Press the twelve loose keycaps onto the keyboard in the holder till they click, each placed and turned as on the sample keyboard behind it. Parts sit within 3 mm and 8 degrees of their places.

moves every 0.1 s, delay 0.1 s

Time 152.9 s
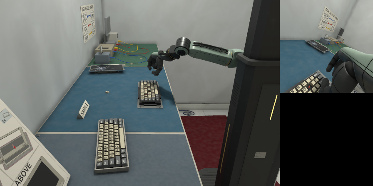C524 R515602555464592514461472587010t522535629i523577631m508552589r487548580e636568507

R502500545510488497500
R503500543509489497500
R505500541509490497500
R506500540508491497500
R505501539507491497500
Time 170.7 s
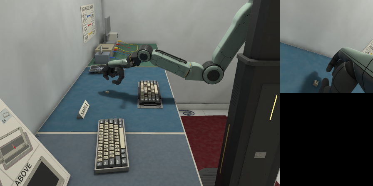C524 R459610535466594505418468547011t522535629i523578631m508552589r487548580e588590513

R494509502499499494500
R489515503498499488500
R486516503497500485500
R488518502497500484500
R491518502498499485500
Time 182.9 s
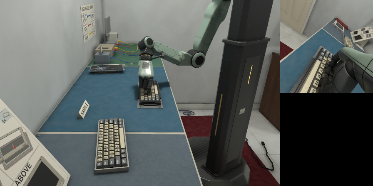C524 R511621526500600500495500400002t523539629i525568631m508553578r487551569e583592585

Rm500500501
Rm500500501
Rt500503499i500498499
R500502501t500501500i500499500
Rt500499500i500501500m500500499
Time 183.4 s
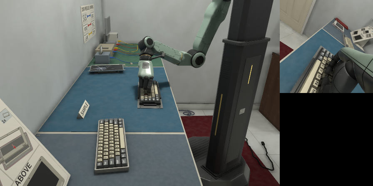C524 R511621526500600500495500400002t522539629i524568631m508553579r486551570e583592585

hold
Rt500498500i500502500
hold
Ri499503500
hold
Rt500499500
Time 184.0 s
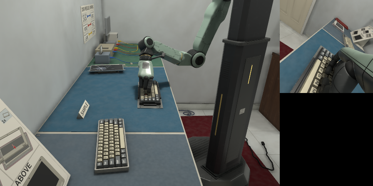C524 R511621526500600500495500400005t522538629i524570630m508553578r486551570e583592586

hold
R500501500
R500498500i499501501
R500496500
Rt500502500i500502500m500499504r500499503
Ri500501500m500500507r500498506
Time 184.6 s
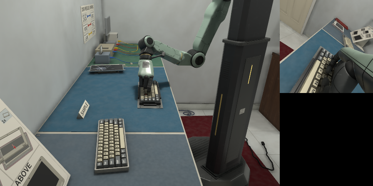C524 R511620526500600500495500400007t522537629i524572631m508553578r486551570e583592585

Rt500502500m500500507r500498507
R500501501m500500506r500499505
Rt500501500i500498500m499500505r500499504
R500501502t500505500i501495500
R499500502i501495500m500500502
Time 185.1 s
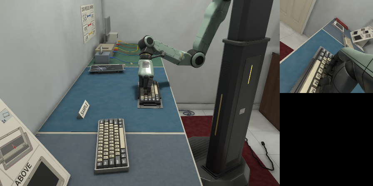C524 R511620527500600500495500400004t522539629i524572631m508552589r486548579e583592585

R499500503t500504500i501494500
R499501503t500503500i500495500
R500502502t500503500i500495500
Rt500504500
R500502500t500504500
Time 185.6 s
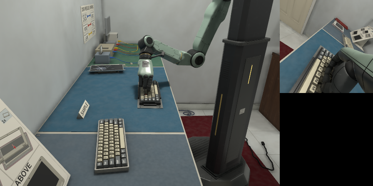C524 R510620528500600500495500400000t522546629i525564631m508552590r486548580e583592586

R500503500t500500499i500498499
R500505500t500502498i501496498m500500498r500501498
R500507500m500500496r500500497
R500507500500498500500r500500496
R500507500500496499500m500500496r500500496
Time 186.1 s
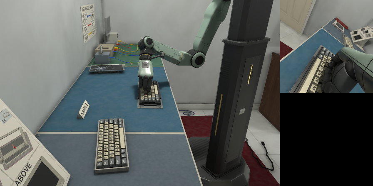C524 R510621528499600500496500400000t522547628i526562630m508552587r486548577e583592586

R500507501t500503499r500501497
R501508501t501505498i501496498m500500496r500501497
R501511501m500500496r500501497
R501515501i500496499m500500496r500501497
Rm500500496r500501497
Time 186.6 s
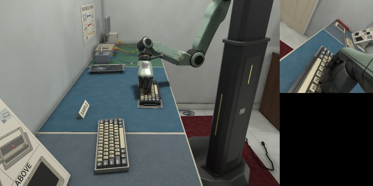C524 R510621527500600499499499400000t522548627i526561628m508552581r486550572e582592586

R501514502501500500500r500501497
Rm500501497r500501497
Rr500501498
R501512502m500501499
R501503502t501500500i500501501m500500502r500499502
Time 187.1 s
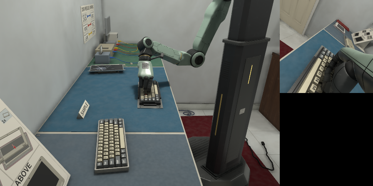C524 R510621527499600499499499400000t522548627i526561628m508553576r486551568e582592586

R500492503t500493502i498510502m500500505r500499506
R497480510500503500500t500488503i498515502m500499511r501496509
R493473520499506502500t500489501i498513501r501497508
R489475535498510504500t500494500r500499506
R485480547497513507500m499500503
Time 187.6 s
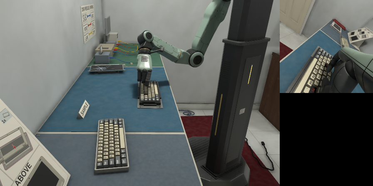C524 R508612534497600499492498400009t522536629i523577631m508552587r487547578e581592587

R484486553495515510500
R486490556494516513500
R488493557495516514500m500500501
R489495556496515514500
R489496556497515513500
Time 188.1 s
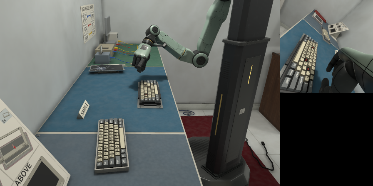C524 R499604564475596492466483407011t522535629i523578631m508552589r486548580e593595597

R489497557498516511500
R491498558500516507500
R492499558501515504500
R492500557500515502500
R493500557500515501500
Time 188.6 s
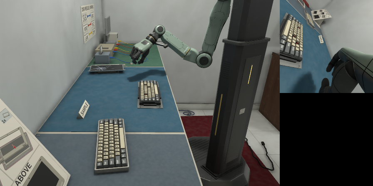C524 R493602596459591498444474421011t522535629i523578631m508552590r486548580e602597602

R495500558501515500500
R497500558501515500500
R498501558500515501500
R499502559500516501500
R500502559500516500500
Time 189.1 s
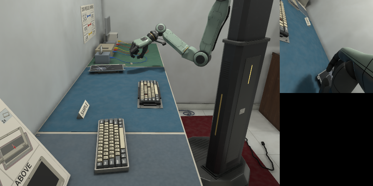C524 R490601628459591508425472440011t522535629i523578631m508552590r486548580e600597607

R502503558500515500500
R503502558501515500500
R505503558501515499500
R506504558501515498500
R507504558500515497500
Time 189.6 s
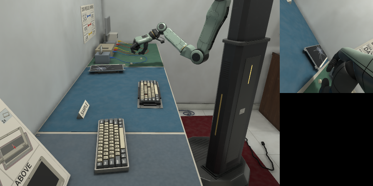C524 R492602661464591519411472464011t522535629i523578631m508552590r486548580e598595614

R509505558500515497500
R510506557499515498500
R512507557498515499500
R514508557497515499500
R514510552497513500500
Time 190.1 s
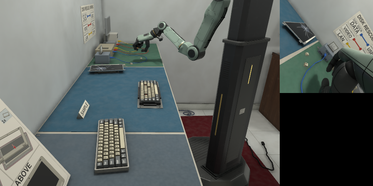C524 R498605696474594524403475494011t522535629i523578631m508552590r486548580e593591627

R512511544497511501500
R508512530498508502500
R506512517500505501500
R503508507
hold
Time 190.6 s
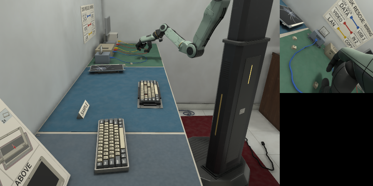C524 R503610710475594523404473507011t522535629i523578631m508552590r486548580e593590632

hold
hold
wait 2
R499501500
R499501499
hold
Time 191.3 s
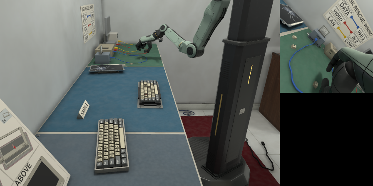C524 R502610710475594524404473507011t522535629i523578631m508552590r486548580e593590632

hold
hold
R496508505496501496500
R493516510491502492500
R492518512489503490500
R494518510488503488500
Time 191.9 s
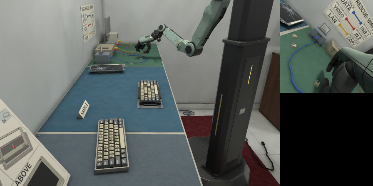C524 R501615712484597516402482511011t522535629i523578631m508552590r486548580e588585639

R496518508488503489500
R499518506490503491500
R500517503495502495500
R500515501
R500511499
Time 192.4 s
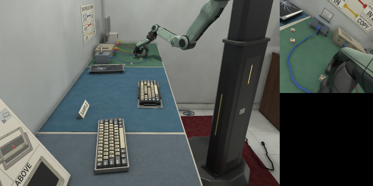C524 R500624715500600500401500516011t522535629i523578631m508552590r486548580e581579646

R500507499
hold
hold
R500501501
hold
Rt500502500i500498500
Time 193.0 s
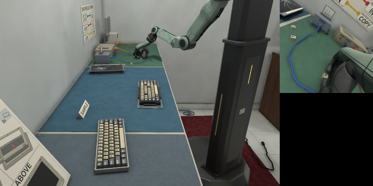C524 R500627715500600500401500517011t522535629i523578631m508552590r486548580e582580646

Rt500505500i501495500
Ri501495500
Ri501495500
Ri500495500
Rt500501500i500495500
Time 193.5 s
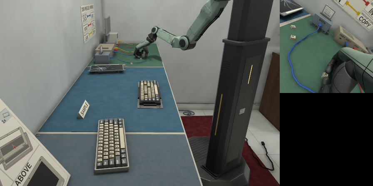C524 R500627715500600500401500517002t522540629i524571631m508552590r486548580e582579646

Rt500502500i500495500
Rt500500499i500499499
Rt501502498i501497498m500500498r500500498
Rt501505497i501495497m500500496r500500496
R500500500
R500497500t500506498i501494498m500500496r500500496
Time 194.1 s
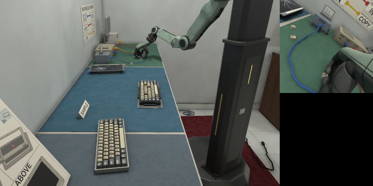C524 R500627715500600500401500517002t522540629i525569631m508552588r486548577e582579646

R500494500m500500496r500500497
R500487500i501494497m500500496r500500497
R499482499m500500496r500501497
R499488499
R500497500t501506497m500500496r500501497
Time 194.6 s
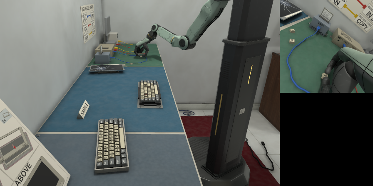C524 R500621715499600500401499517002t522540629i524569631m508552581r486549572e581579646

hold
Rm500501497r500501498
hold
Rm500501499r500502498
hold
hold
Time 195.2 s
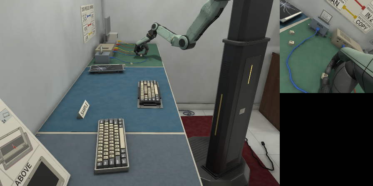C524 R500620715500600500401500517003t522539629i524569631m508554576r486551568e581579646

R501501501
hold
hold
hold
R499492495
R497482488
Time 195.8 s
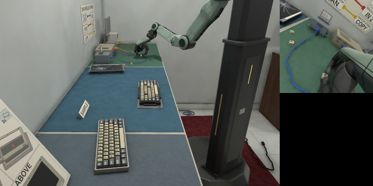C524 R500620715500600500401500517003t522539629i524569631m508554576r486552567e581579646

R492478472502499502500
R489478457504499505500
R489482447506499508500
R490487444507499510500
R491491443507500513500
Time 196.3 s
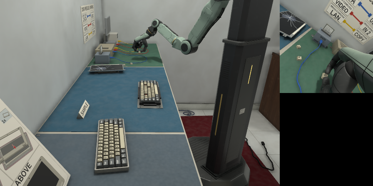C524 R495608694490599508402489515003t522539629i524569631m508554576r486552567e587589629

R492493442507499515500
R494495441506499515500
R495496441504499513500
R496497442501498510500
R497498443498498507500
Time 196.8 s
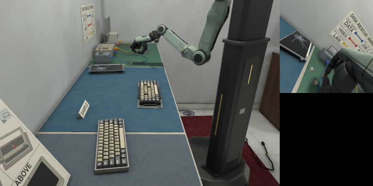C524 R491603662466592519408463511003t522539629i524569631m508554576r486552567e605597606

R497499442496498504500
R498499442495498502500
R500500442495498502500
R502501442495497501500
R503501443494497501500
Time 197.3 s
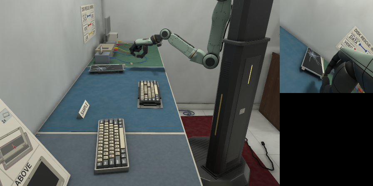C524 R490602633460591512410459511003t522539629i524569631m508554576r486552567e614598599

R504502444494498500500
R506503444494498499500
R507503443494497498500
R507504444495498494500
R508505444495498489500
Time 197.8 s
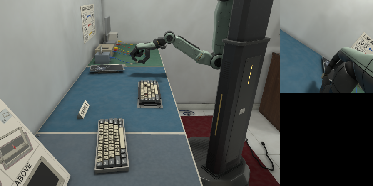C524 R494602601461592502409461512003t522539629i524569631m508554576r486552567e623598598

R508506444496498485500
R509508444498498483500
R510510444500498482500
R512512445501499483500
R512515451501499487500
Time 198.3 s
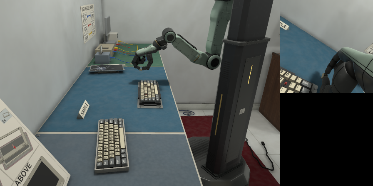C524 R501606567489599498401489511003t522539629i524569631m508554576r486552567e606598594

R512519459501499492500
R509519473501499495500
R504516486
R501510495
hold
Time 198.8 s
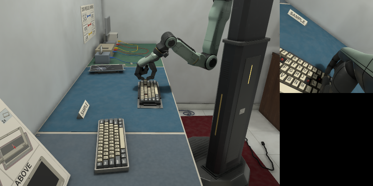C524 R506615551500600501401500510003t522539629i524569631m508554576r486552567e604597590

hold
hold
R500507501
R499512501t502505498i501496497
R499512501
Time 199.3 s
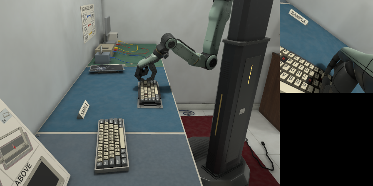C524 R507616551500600500400500510003t522539629i524569631m508554576r486552567e604597591

R500509501t501504498i500496498m500500501r500500501
R500508501r500499502
R500506500m500500502
hold
Ri500497498r500500501
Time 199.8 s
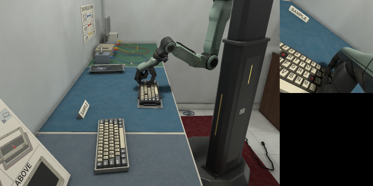C524 R506621551500600500401500510003t523539629i524569631m508554577r486551569e606598592

Rm500500501
hold
Rr500499501
Ri500497499m500499501
R500501499
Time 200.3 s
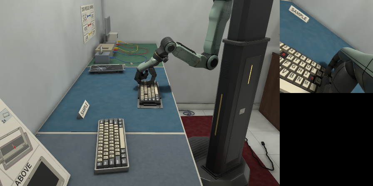C524 R506621551500600500400500510003t523539629i524569630m508554579r486550570e606598592

hold
R500502499
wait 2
Rt500503499i500498499
R501502500t500501500i500499500
Rt500499500i500501500
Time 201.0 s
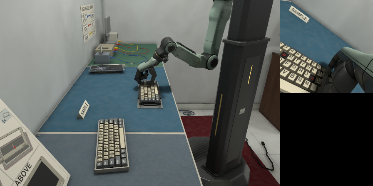C524 R506621550500600500401500510002t523539629i524569631m508553579r486550570e606598592

hold
Rt500498500i500502500
R500501500t500498500
hold
R500501500i499502500
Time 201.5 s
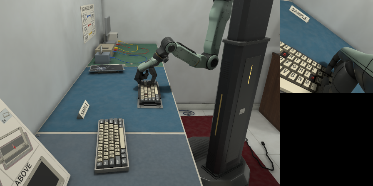C524 R507621550500600500400500510005t523537629i524571630m508553579r486550570e606598592

hold
R501498500
R501496500
Rt500501500i500501500m500500504r500499504
Rt500502500m500500507r500499506
Rt499502500m500500507r500499506
Rm500500503r500499505
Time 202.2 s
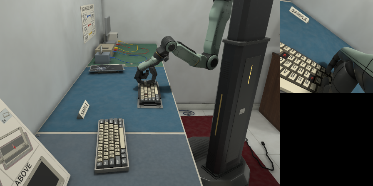C524 R507620550500600500400500510006t523538629i524573630m508552583r486549574e606598592

Rt499502500i500499501m500500504
Rt500505500i500495501r500500502
R502501501i500495500
Rt500504500i501494500
R502501501t500503500i501494500
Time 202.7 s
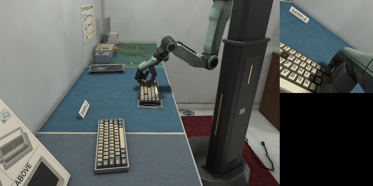C524 R507620551500600500400500510000t522543629i524569631m508552590r486548580e606598592

R502501500t500503500i501494500
Rt500504499i500496499
R500502499t500504499
R499503500t500500499i500498499
R500505500t501501499i501497498m500500498r500500498
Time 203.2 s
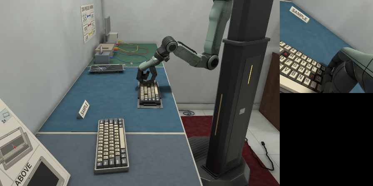C524 R508620551500600500400500510000t522547629i525563631m508552590r486548580e607598592

R500506500m500500496r500500497
R500508500t500502499r500500496
R501510500500501500500m500500496r500500497
R501513500t500504499i500497499m500500497r500501497
R501515500i500496499m500500496r500500497
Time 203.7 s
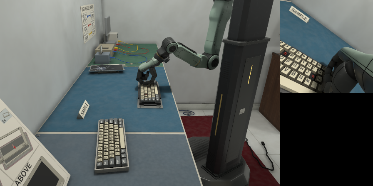C524 R508621551499600500401499511000t522547628i526562629m508552585r487548575e607598593

Rt501504499m500500496r500501497
Rm500500496r500501497
Rm500500496r500501497
Rr500501497
R502512500m500501498
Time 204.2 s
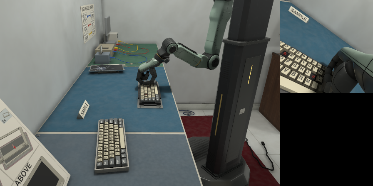C524 R507622551498600499401498511000t522547627i526561628m508552579r486550571e608598593

R502503500t501500500i500501501m500500502r500500501
R501492501t500493502i498510502m500497505r500499506
R498479507t500488502i498515502m500500507r500498510
R494471517500498502500i498513501m500500505r500498508
R490473531498496507500t500494500m500500503
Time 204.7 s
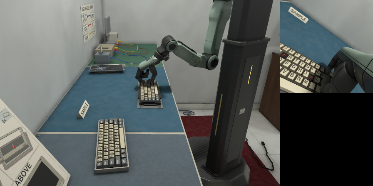C524 R507615553499600500401499510005t522539629i524574631m508552583r487549577e605598592

R486478542497495512500m500501506
R485484548498495516500m500501505
R486489549499495519500
R488492549501495520500
R489494550504495518500
